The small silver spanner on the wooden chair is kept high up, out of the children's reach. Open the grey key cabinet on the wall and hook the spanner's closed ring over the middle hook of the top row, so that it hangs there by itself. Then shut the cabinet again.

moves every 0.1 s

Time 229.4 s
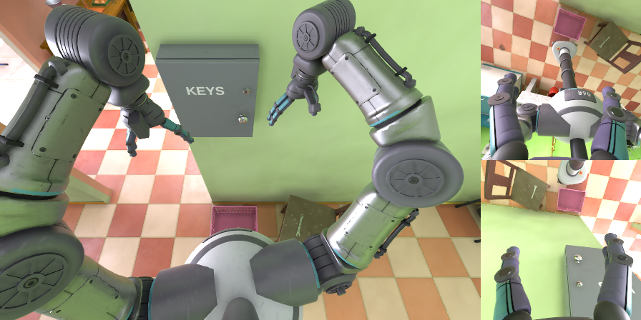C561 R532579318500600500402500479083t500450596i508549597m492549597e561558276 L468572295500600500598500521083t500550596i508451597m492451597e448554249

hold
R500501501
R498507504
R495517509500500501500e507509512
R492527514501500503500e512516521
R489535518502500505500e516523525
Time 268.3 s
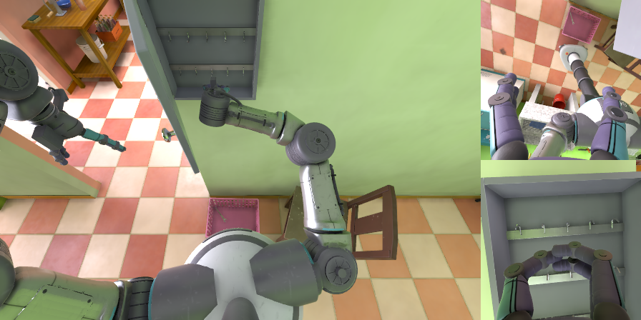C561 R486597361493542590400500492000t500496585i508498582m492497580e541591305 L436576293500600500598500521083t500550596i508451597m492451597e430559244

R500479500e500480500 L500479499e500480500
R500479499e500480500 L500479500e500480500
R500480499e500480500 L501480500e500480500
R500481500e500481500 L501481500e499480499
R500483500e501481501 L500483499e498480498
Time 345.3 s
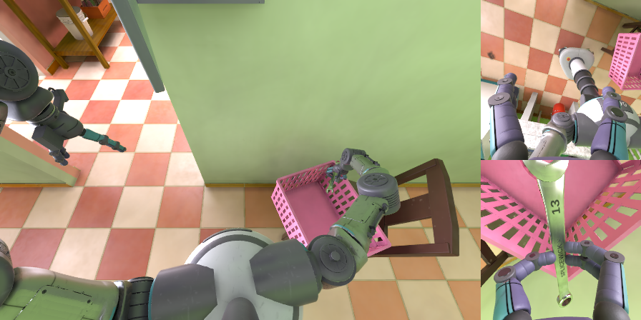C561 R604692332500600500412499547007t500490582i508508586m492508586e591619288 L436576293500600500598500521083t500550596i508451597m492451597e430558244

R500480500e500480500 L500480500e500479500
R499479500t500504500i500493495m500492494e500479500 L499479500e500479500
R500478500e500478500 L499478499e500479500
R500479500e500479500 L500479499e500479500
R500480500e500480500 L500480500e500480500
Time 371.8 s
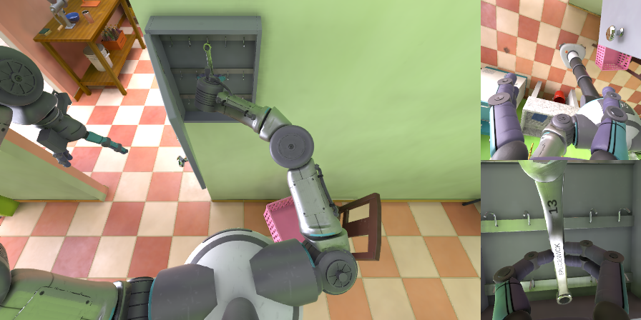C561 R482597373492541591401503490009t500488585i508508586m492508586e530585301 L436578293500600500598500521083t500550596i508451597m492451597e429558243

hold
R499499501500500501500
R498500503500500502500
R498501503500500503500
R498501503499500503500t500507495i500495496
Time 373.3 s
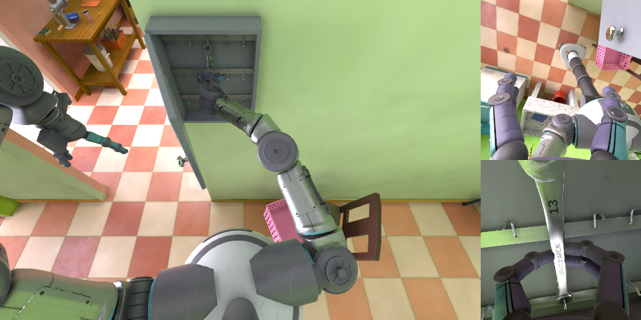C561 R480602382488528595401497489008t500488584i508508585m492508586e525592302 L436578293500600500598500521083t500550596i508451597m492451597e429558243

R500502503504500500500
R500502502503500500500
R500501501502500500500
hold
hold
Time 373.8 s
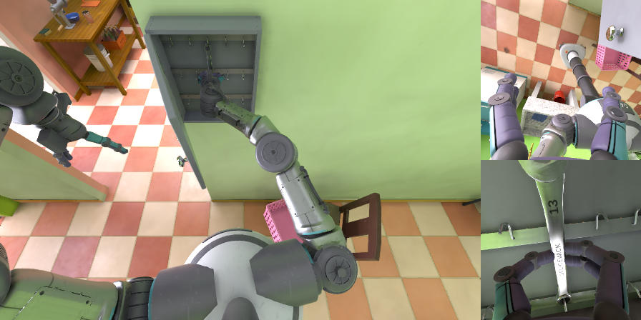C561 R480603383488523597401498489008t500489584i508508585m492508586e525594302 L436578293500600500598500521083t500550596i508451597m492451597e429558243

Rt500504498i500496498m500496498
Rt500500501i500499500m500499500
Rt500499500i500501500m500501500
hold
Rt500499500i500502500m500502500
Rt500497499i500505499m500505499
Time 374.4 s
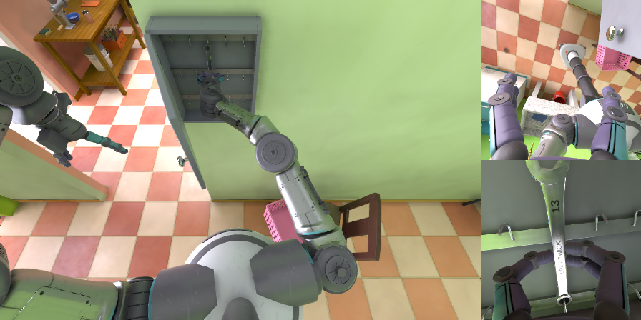C561 R480603383488523597401498489010t500488585i508509586m492509586e525594302 L436578293500600500598500521083t500550596i508451597m492451597e429558243

Rt500494499i500508499m500508499
Rt500493499i500509499m500509499
Rt500496500i500506500
hold
hold
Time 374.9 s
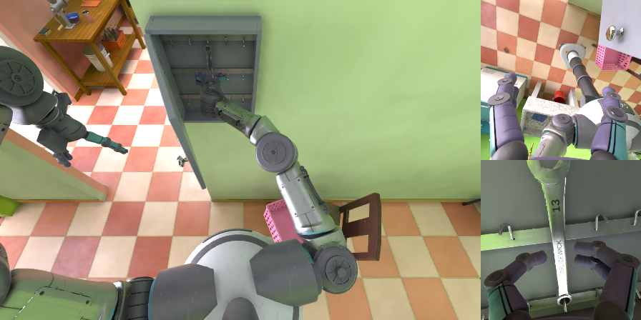C561 R480603383488523597401498489026t500481584i508518585m492518585e525594302 L436578293500600500598500521083t500550596i508451597m492451597e429558243

hold
R501499496e506499502
R502497489e514493503
R503496480499501501500
R506497473498502502500
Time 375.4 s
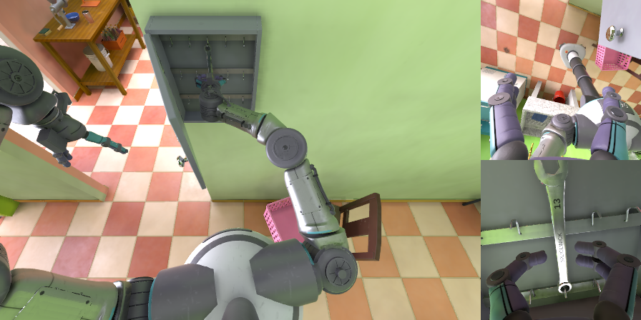C561 R481602377489524597401497490026t500481584i508518585m492519585e530590303 L436578293500600500598500521083t500550596i508451597m492451597e429558243

R509501470495504503500
R512506470490507506500
R514510470487509508500
R515512470486510508500e516494499
R515511469486511508500e515496500
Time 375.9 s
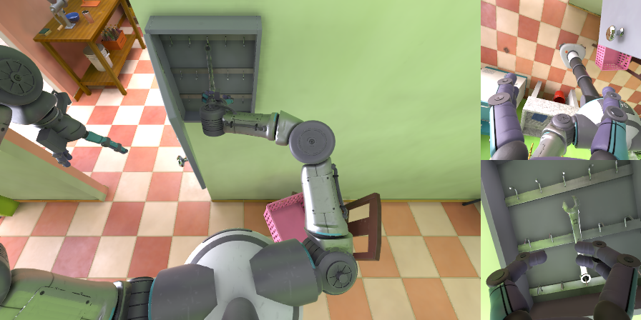C561 R488606361499542591401484506026t500481584i508518585m492519585e540583302 L436578293500600500598500521083t500550596i508451597m492451597e429558243

R516511469485511509500
R515511469486510509500
R514512469486510508500
R512511468486510508500
R511511468486511509500e510501500
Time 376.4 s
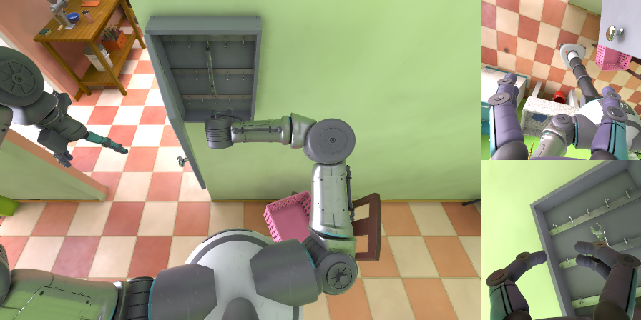C561 R496613343507564576409473530026t500481584i508518585m492519585e547581301 L436578293500600500598500521083t500550596i508451597m492451597e429558243

R509511467486511509500e509503501
R507512467485510508500
R506512466486510508500
R504512464486510509500
R501511464486510509500
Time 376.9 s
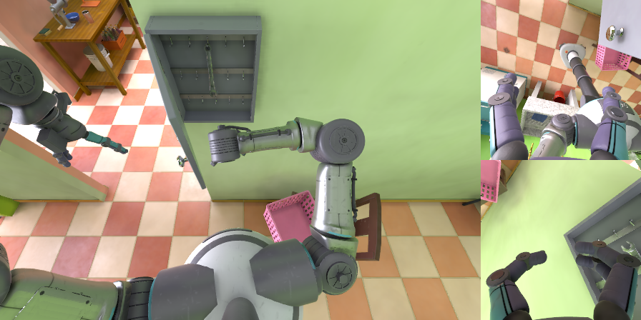C561 R499619324507583555421471554026t500481584i508518585m492519585e551581301 L436578293500600500598500521083t500550596i508451597m492451597e429558243

R499511463486510508500e500504502
R497512462486511508500e498506503
R495512462485511509500e498505503
R493512462486510509500e496504503
R491513461486510508500e492505503
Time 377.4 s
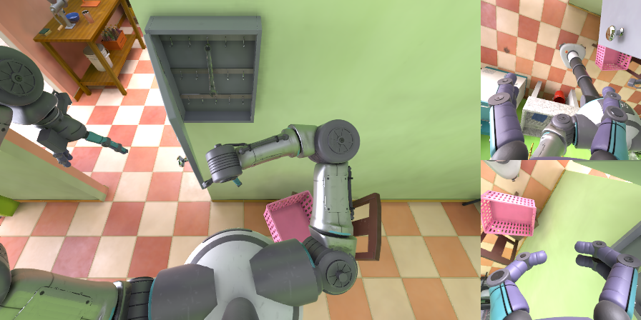C561 R496626304501595531438476575026t500481584i508518585m492519585e550584303 L436578293500600500598500521083t500550596i508451597m492451597e429558243

R484515462487512507500e483505503
R473516465488513506500e470506502
R462517470490514505500e460507499
R455518475492514503500e453509495
R454518483497513502500e452508490
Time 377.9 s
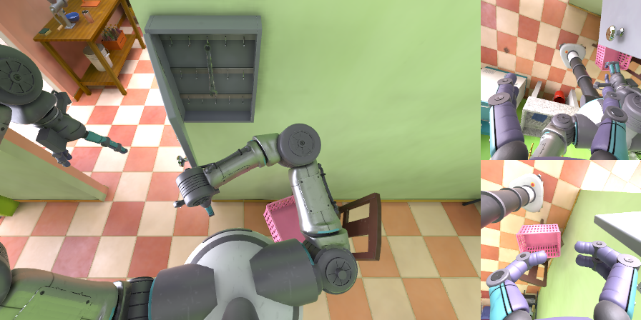C561 R478635287498599513461487591026t500481584i508518585m492519585e533587303 L436578293500600500598500521083t500550596i508451597m492451597e429558243

R457517493504512501500e455506486
R466514504511509501500
R481509514516505500500
R491505519519502500500
R494504521519501500500
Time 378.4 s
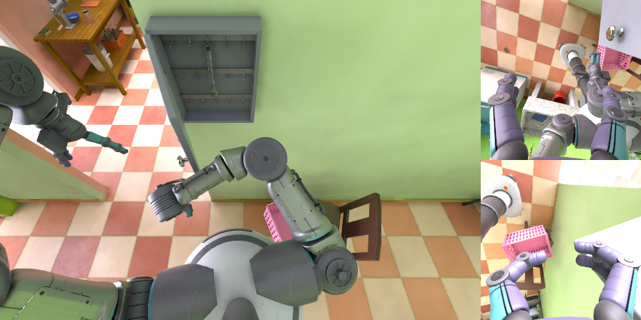C561 R465641293500593537472464589026t500481584i508518585m492519585e516587295 L436578293500600500598500521083t500550596i508451597m492451597e429558243

R494504521519501500500
R494505520519501499500e487501491
R494505520519502499500e487503491
R494505519519502499500e487504491
R495504517517501500500e489507494
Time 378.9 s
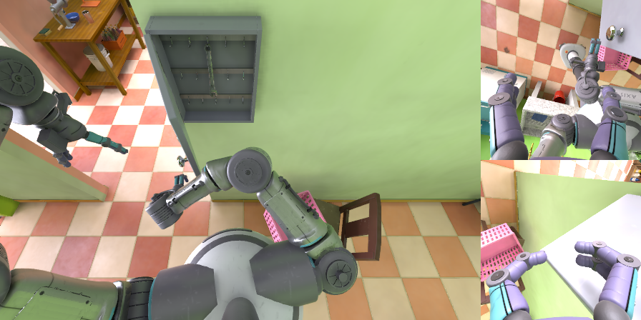C561 R462644304503574567473436572026t500481584i508518585m492519585e509588290 L436578293500600500598500521083t500550596i508451597m492451597e429558243

R496503513513501500500e493513500
R498502508508501500500e497513503
R499500503e499507502
hold
hold
R501500500
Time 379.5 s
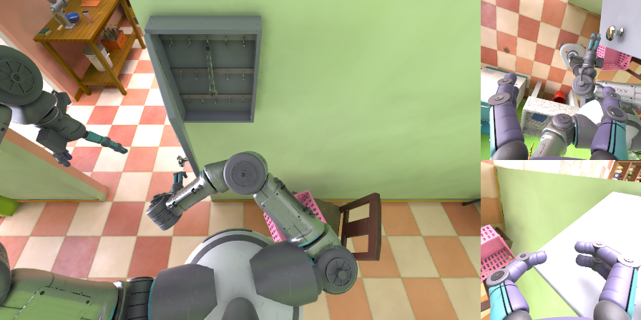C561 R461644307504567574474429566026t500481584i508518585m492519585e507592291 L436578293500600500598500521083t500550596i508451597m492451597e429558243

R505500502
R513500505
R520500508500498499500
R525500510498494497500
R529500513497491495500e529491516
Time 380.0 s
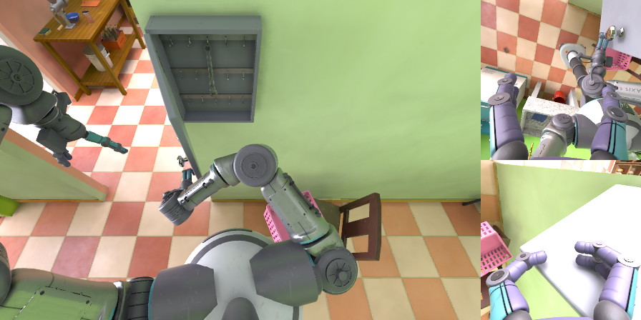C561 R468644311502568573470430565026t500481584i508518585m492519585e514589295 L436578293500600500598500521083t500550596i508451597m492451597e429558243

R533499516497489494500e535491517
R536499520497487493500e540491515
R537500523498486492500e543491512
R535499526498486491500e543493509
R533499529499486491500
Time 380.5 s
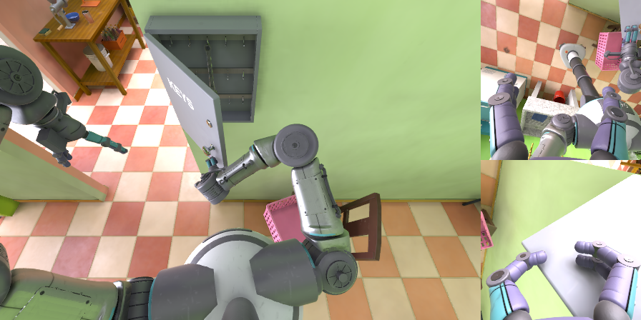C561 R487644322495572569446439559026t500481584i508518585m492519585e535584302 L436578293500600500598500521083t500550596i508451597m492451597e429558243

R531499531500486491500
R529500533500485491500
R526500534500485492500
R523499536501486492500
R520499537502486491500
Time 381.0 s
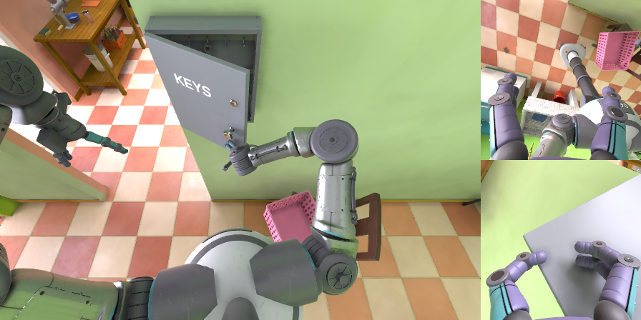C561 R502644340487573567424450541026t500481584i508518585m492519585e553583302 L436578293500600500598500521083t500550596i508451597m492451597e429558243

R518499538503485491500
R515500538503485492500e511507501
R512500537504486493500
R509500534504487493500
R506499530503488494500
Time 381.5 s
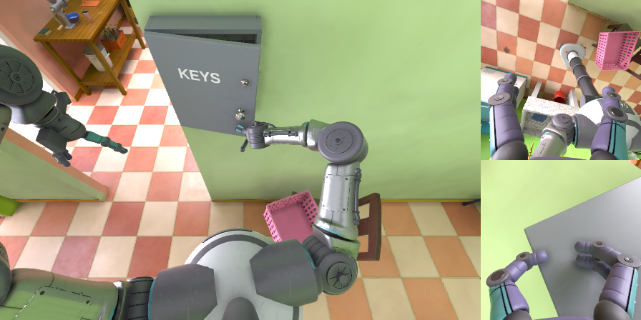C561 R509644360480571567410460516026t500481584i508518585m492519585e557586303 L436577293500600500598500521083t500550596i508451597m492451597e429558243

R504499526503490495500
R502499522503492496500
R501500517503493497500
R501500512502495498500
R501500508501497499500
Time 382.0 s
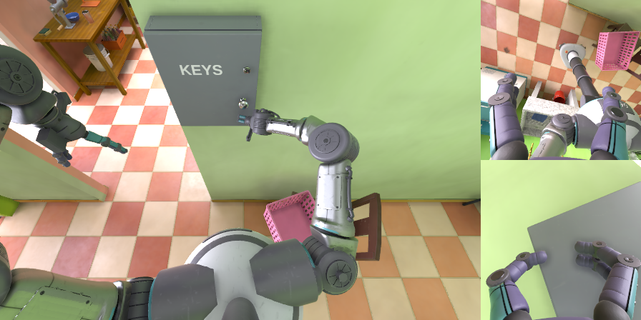C561 R511644371475570567406466501026t500481584i508518585m492519585e554589304 L436578293500600500598500521083t500550596i508451597m492451597e429558243

R500500503
hold
hold
hold
R502499493t500497500i500503500m500503500
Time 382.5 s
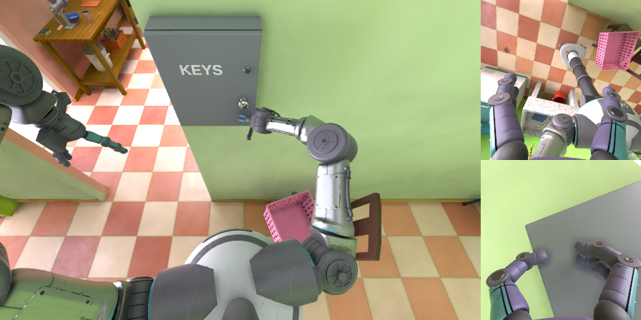C561 R511644371474570567406466499026t500481584i508518585m492519585e554589305 L436578293500600500598500521083t500550596i508451597m492451597e429558243

R505499487t500493501i500507500m500506500
R507500481t500490500i500510500m500509500
R508500477t500489502i500512503m500511503
R509500474t500488505i500512506m500512506
R510500473t500488509i500512509m500510508
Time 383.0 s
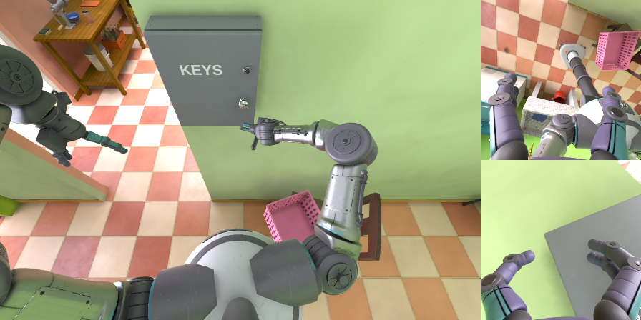C561 R515644360474570567406466499054t500467588i508532589m492532589e562586301 L436578293500600500598500521083t500550596i508451597m492451597e429558243

R509499475t500489510i500512509m500512509
R507499479t500489507i500509507m500509507
R505500483t500489503i500510503m500511504
R504500488t500492501i500507501m500508502
R502500493
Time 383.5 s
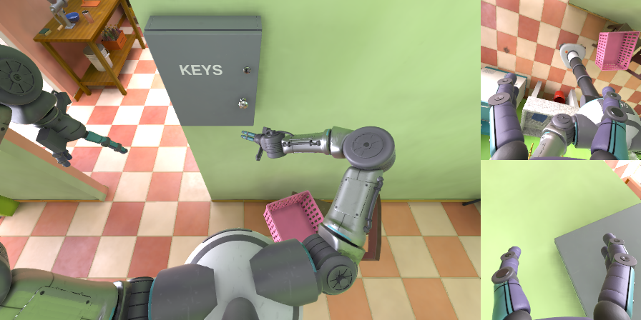C561 R518644351474570567406466499083t500451596i508548597m492549597e570585298 L436578293500600500598500521083t500550596i508451597m492451597e429558243

Rm500502500
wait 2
R500500500
R499504498497500502500
R498510494494502505500
R496517489490503508500
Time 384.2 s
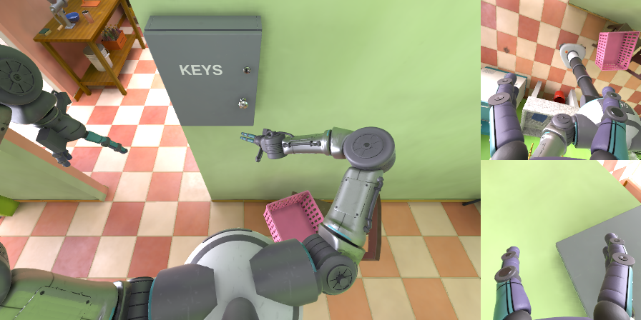C561 R517646349473572564407463502083t500450596i508549597m492549597e570586298 L436578293500600500598500521083t500550596i508451597m492451597e429558243

R493524484485505512500
R491529480481507515500
R490533475477510517500
R489535469472512520500e505527506
R488536465468515522500e508530504
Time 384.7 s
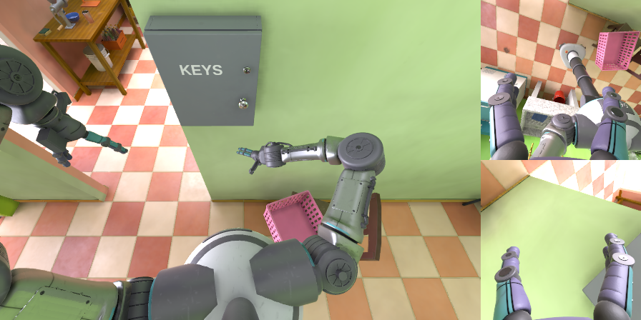C561 R512662337458582540424444534083t500450596i508549597m492549597e572596301 L436578293500600500598500521083t500550596i508451597m492451597e429558243

R487535461465519523500
R486533458462523523500
R487530457458526524500
R489526458456529524500
R491523461454533522500
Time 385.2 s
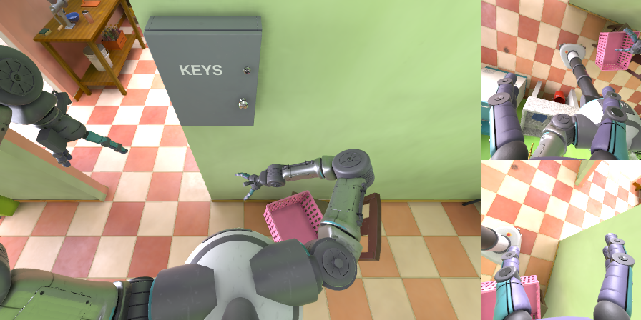C561 R505679314432573507477470592083t500450596i508549597m492549597e577614301 L436578293500600500598500521083t500550596i508451597m492451597e429558243

R494521464452537520500
R499519469450540519500
R505519473450542517500e514531479
R511521477451544515500e514529476
R517524480452546512500e515526473
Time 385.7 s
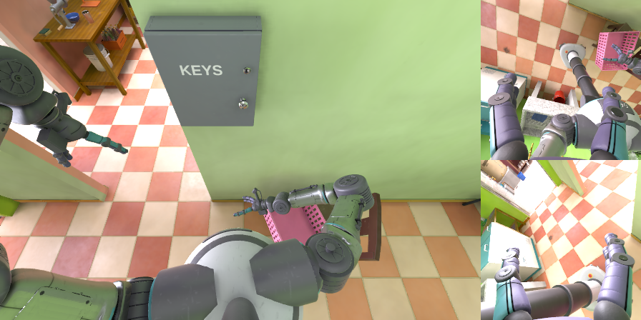C561 R505690299414550511543558569083t500450596i508549597m492549597e584632291 L436578293500600500598500521083t500550596i508451597m492451597e429558243

R525527481453547509500e515522471
R533530480455548507500e514517471
R539533478458549504500e514512471
R545533475462548501500e513509471
R550532470466547499500e513505472
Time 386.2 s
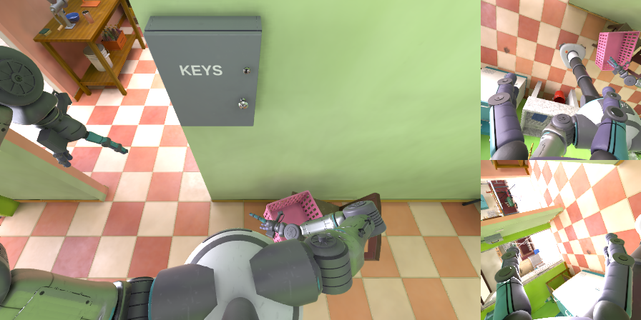C561 R524707288433562540548578460083t500450596i508549597m492549597e591640275 L436578293500600500598500521083t500550596i508451597m492451597e429558243

R553529465469545496500e512502474
R554524462473543493500e512498476
R554519460477540491500e510496478
R553514459481537490500e509495480
R550508460484533489500e508494483
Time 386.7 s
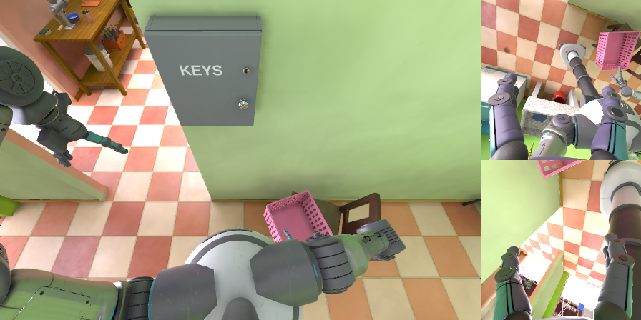C561 R554719267477588542499542409083t500450596i508549597m492549597e597639262 L436578293500600500598500521083t500550596i508451597m492451597e429558243

R545503462487529488500e507493486
R540500465490524488500e505494488
R534498470492520489500e505494491
R528496475494516491500e504495493
R521496480496512493500e503496495
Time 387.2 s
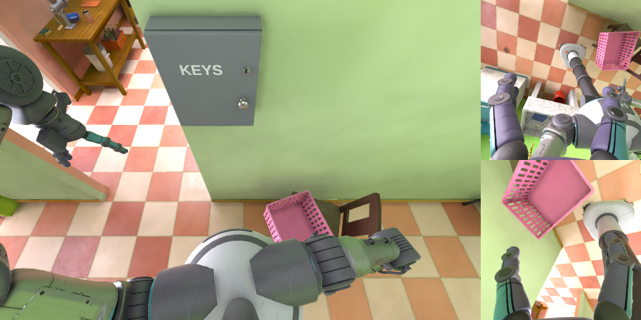C561 R575719249511595527466530411083t500450596i508549597m492549597e600636256 L436578293500600500598500521083t500550596i508451597m492451597e429558243

R515497486497508495500e502497496
R508498493498505497500
R503499497
hold
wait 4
R499499501
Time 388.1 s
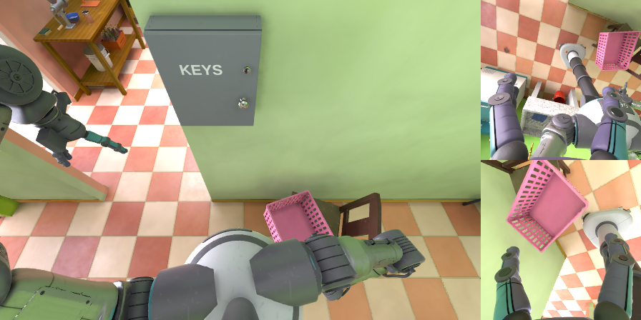C561 R579718245518596523460529413083t500450596i508549597m492549597e601635255 L436577293500600500598500521083t500550596i508451597m492451597e429558243

hold
hold
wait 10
R500501500 L500500500
R500503500 L500503500
R500507500e500507500 L500507500e500507500
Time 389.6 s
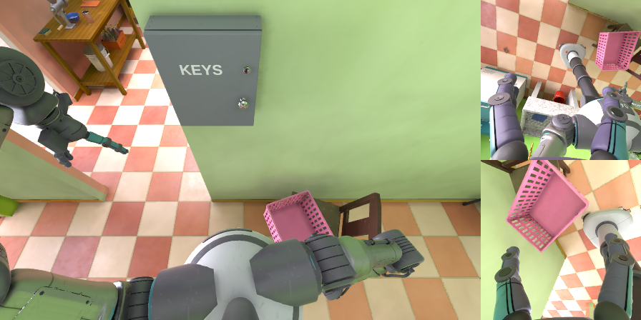C561 R579719245518596523460529413083t500450596i508549597m492549597e601635255 L436578293500600500598500521083t500550596i508451597m492451597e429558243

R500511500e500512500 L500511500e500513500
R500514500e501515500 L500514500e501516500
R500517500e500518500 L500518500e500518500
R500521500e499521500 L500521499e499520499
R500524500e498524500 L500524499e498521498
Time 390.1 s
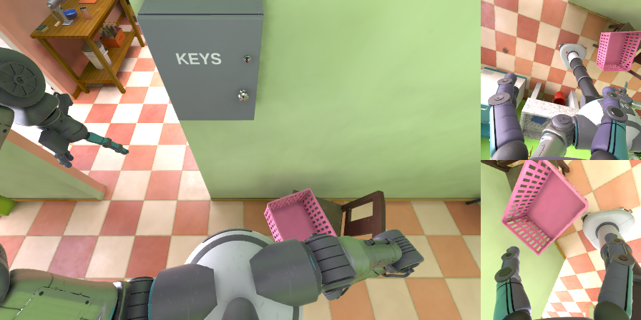C561 R579719245518596523460529413083t500450596i508549597m492549597e600634255 L436579293500600500598500521083t500550596i508451597m492451597e428557243

R500525500e498524499 L500525500e498521498
R501522499e499522499 L500522500e499521500
R500520499e500521500 L500520500e500521500
R500520500e500521500 L500520500e500521500
R500521500e500521500 L500520500e500520500
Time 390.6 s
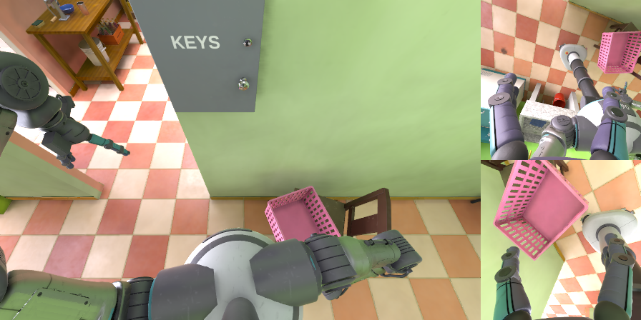C561 R579720245518595523460529413083t500450596i508549597m492549597e600635255 L436579293500600500598500521083t500550596i508451597m492451597e428557243

R500519500e500520500 L500519500e500520500
R500520500e500520500 L500520500e500520500
R500520500e500520500 L500520500e500520500
R500519500e500520500 L500519500e500520500
R500518500e500519500 L500519499e501520500
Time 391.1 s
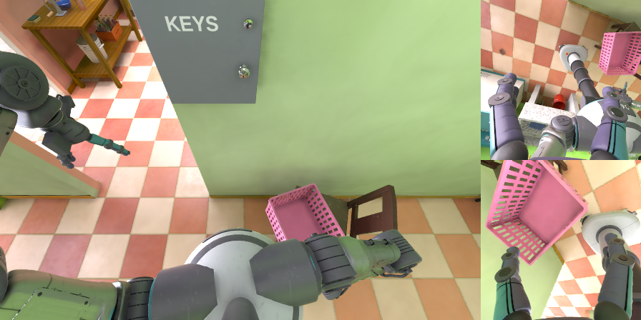C561 R579720245518596523460529413083t500450596i508549597m492549597e600635255 L436579293500600500598500521083t500550596i508451597m492451597e428558243

R500520500e500521500 L499521499e500521499
R500521500e500521500 L500520500e500521500
R500520500e500521500 L500519500e501520501
R500521500e500521500 L500521500e500521500
R500520500e500521500 L500521500e500521500
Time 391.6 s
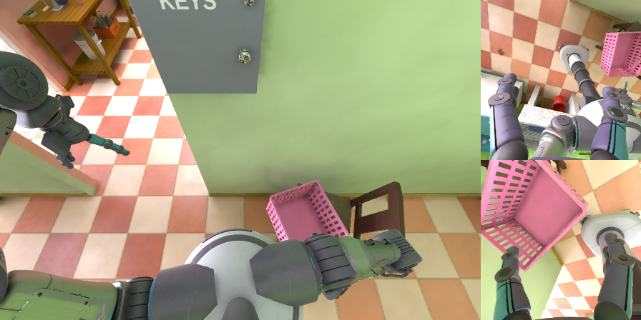C561 R579720245518596523460529413083t500450596i508549597m492549597e600635255 L436579293500600500598500521083t500550596i508451597m492451597e428557242

R500521499e500522499 L500521500e500521500
R500520500e500521500 L500520500e500521500
R500521500e500522500 L500521500e500521500
R500522500e500522500 L500522500e500521500
R500520500e500521500 L500520500e500521500
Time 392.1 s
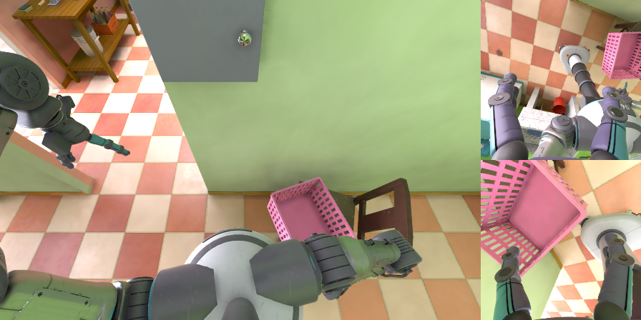C561 R579720245518596523460529413083t500450596i508549597m492549597e600635255 L436580293500600500598500521083t500550596i508451597m492451597e428557242

R500519500e500520500 L500519500e500521500
R500520500e500521500 L500520500e500521500
R500522500e499522499 L500522500e500521499
R500521500e500521499 L500521499e500521499
R500520500e500521500 L500520499e500521500
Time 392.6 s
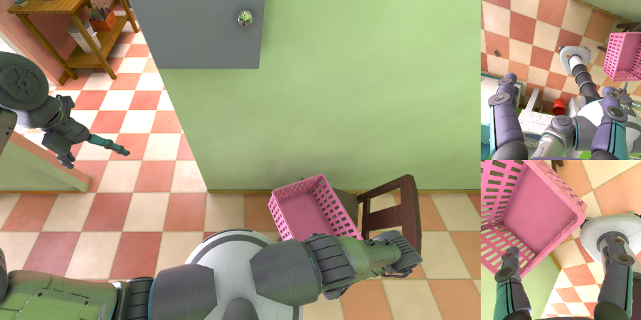C561 R579720245518596523460529413083t500450596i508549597m492549597e600635255 L436579293500600500598500521083t500550596i508451597m492451597e428557242

R500521500e500522500 L500521500e500521500
R500521500e500522500 L500521500e500521500
R500520500e500521500 L500520500e500521500
R500520500e500521500 L500520500e500521500
R500518500e501520500 L500518500e501521501
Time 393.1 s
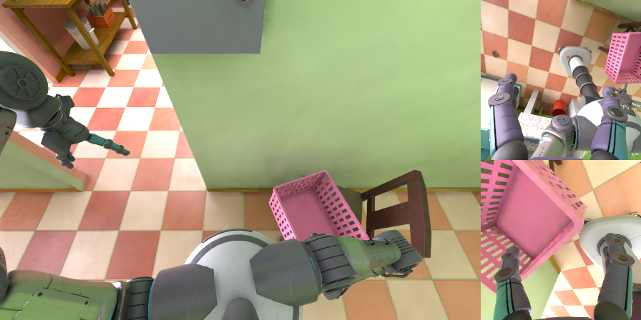C561 R579720245518596523460529413083t500450596i508549597m492549597e600635255 L436579293500600500598500521083t500550596i508451597m492451597e428557243

R500515500e502517501 L500515500e503521502
R500511500e501513500 L500511500e502515502
R500507500e500508500 L500507500e500508500
Le499503500
hold
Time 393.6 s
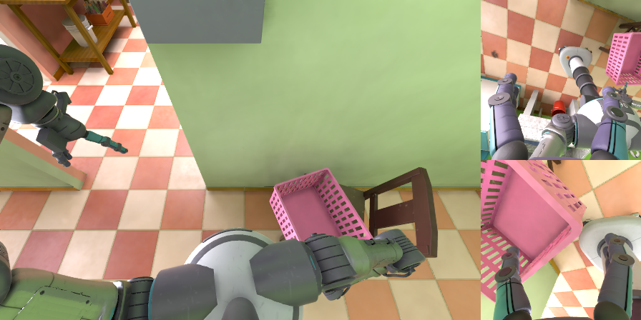C561 R579718245518596523460529413083t500450596i508549597m492549597e601634256 L436577293500600500598500521083t500550596i508451597m492451597e429558243

hold
R501507496t500501500i500499500m500499500
R503514492500499499500t500504500i500495500m500495500
R504520492t500508500i500492500m500492500
R503524494t500510500i500490500m500490500
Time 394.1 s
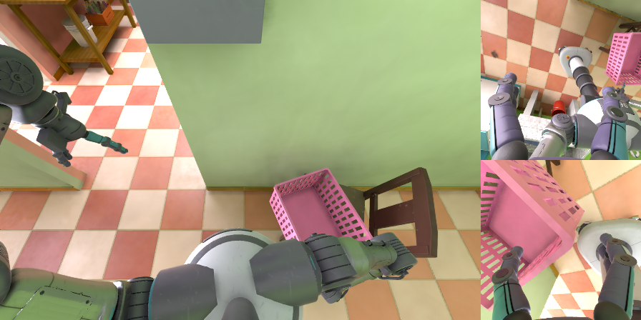C561 R580725243519595523461529413076t500456596i508543597m492543597e599639254 L436578293500600500598500521083t500550596i508451597m492451597e429558243

R501525497t500511500i500489500m500489500
R500524499t500509500i500489500m500489500
R500521500t500507500i500489500m500489500
R500518500t500505500i500496500m500496500
R500514500t500505500i500496500m500496500
